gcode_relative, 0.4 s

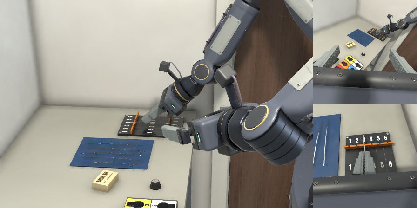R 607 -223 33, 74 15 -66, 19 -98 0, 1. L 341 230 286, 66 -67 -34, -69 -72 8, 110. Camera 135 1026 707, 30 -85 -43, -95 -33 -2

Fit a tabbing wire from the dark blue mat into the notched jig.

T1 G91 G1 X0.0 Y0.2 Z-1.0 A0.0 B0.0 C-0.2 S0.0
